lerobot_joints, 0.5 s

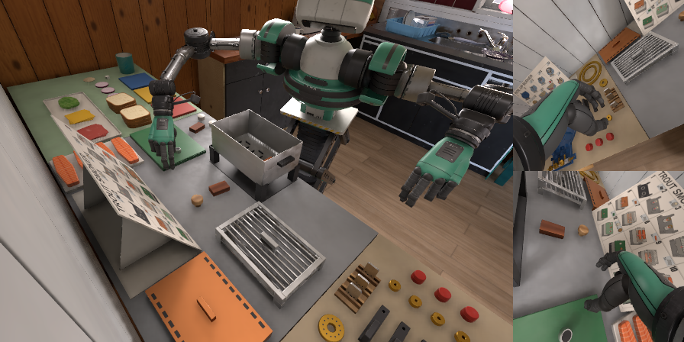R joints 92 68 -93 95 97 -46 -16, 561 -283 66, 0 1 -100, 79 62 0, 74, tips 15 2 125, 24 92 125, 7 92 125, -10 40 66, -22 40 59. L joints 90 91 -64 109 93 -70 4, 475 396 235, 0 1 -100, -97 26 1, 30, tips 15 -24 124, 24 -69 125, 6 -69 125, -10 -40 66, -21 -39 59. Torso joints 228. Base. Camera 1031 308 638, -66 -37 -65, -54 84 7
{"right_j1.pos": 92.3, "right_j2.pos": 68.1, "right_j3.pos": -92.9, "right_j4.pos": 94.9, "right_j5.pos": 96.9, "right_j6.pos": -45.7, "right_j7.pos": -15.5, "right_grip.pos": 77, "right_thumb_x.pos": 15.2, "right_thumb_y.pos": 2.3, "right_thumb_z.pos": 124.5, "right_index_x.pos": 23.7, "right_index_y.pos": 91.6, "right_index_z.pos": 125.4, "right_middle_x.pos": 6.6, "right_middle_y.pos": 91.6, "right_middle_z.pos": 125.1, "right_ring_x.pos": -9.8, "right_ring_y.pos": 40.0, "right_ring_z.pos": 65.9, "right_little_x.pos": -21.5, "right_little_y.pos": 39.6, "right_little_z.pos": 59.0, "left_j1.pos": 89.5, "left_j2.pos": 91.2, "left_j3.pos": -63.8, "left_j4.pos": 109.4, "left_j5.pos": 93.3, "left_j6.pos": -69.9, "left_j7.pos": 3.9, "left_grip.pos": 31, "left_thumb_x.pos": 15.0, "left_thumb_y.pos": -24.4, "left_thumb_z.pos": 124.3, "left_index_x.pos": 23.7, "left_index_y.pos": -69.3, "left_index_z.pos": 125.3, "left_middle_x.pos": 6.3, "left_middle_y.pos": -69.2, "left_middle_z.pos": 125.0, "left_ring_x.pos": -10.2, "left_ring_y.pos": -40.2, "left_ring_z.pos": 66.1, "left_little_x.pos": -21.1, "left_little_y.pos": -39.3, "left_little_z.pos": 59.2, "t1.pos": 228.0, "forward.pos": 0.0, "left.pos": 0.0, "turn_left.pos": 0.0}

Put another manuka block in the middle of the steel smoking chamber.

{"right_j1.pos": 92.3, "right_j2.pos": 68.0, "right_j3.pos": -92.9, "right_j4.pos": 94.8, "right_j5.pos": 96.9, "right_j6.pos": -45.7, "right_j7.pos": -15.5, "right_grip.pos": 77, "right_thumb_x.pos": 15.2, "right_thumb_y.pos": 2.4, "right_thumb_z.pos": 124.5, "right_index_x.pos": 23.6, "right_index_y.pos": 92.2, "right_index_z.pos": 125.3, "right_middle_x.pos": 6.5, "right_middle_y.pos": 92.4, "right_middle_z.pos": 125.1, "right_ring_x.pos": -9.9, "right_ring_y.pos": 40.0, "right_ring_z.pos": 66.0, "right_little_x.pos": -21.3, "right_little_y.pos": 39.6, "right_little_z.pos": 58.8, "left_j1.pos": 89.5, "left_j2.pos": 91.1, "left_j3.pos": -63.9, "left_j4.pos": 109.2, "left_j5.pos": 93.3, "left_j6.pos": -69.9, "left_j7.pos": 3.8, "left_grip.pos": 31, "left_thumb_x.pos": 14.9, "left_thumb_y.pos": -24.4, "left_thumb_z.pos": 124.4, "left_index_x.pos": 24.0, "left_index_y.pos": -69.2, "left_index_z.pos": 125.2, "left_middle_x.pos": 5.8, "left_middle_y.pos": -69.2, "left_middle_z.pos": 125.1, "left_ring_x.pos": -10.2, "left_ring_y.pos": -40.0, "left_ring_z.pos": 65.5, "left_little_x.pos": -21.4, "left_little_y.pos": -39.3, "left_little_z.pos": 58.5, "t1.pos": 228.0, "forward.pos": 1.1, "left.pos": 51.2, "turn_left.pos": -11.4}
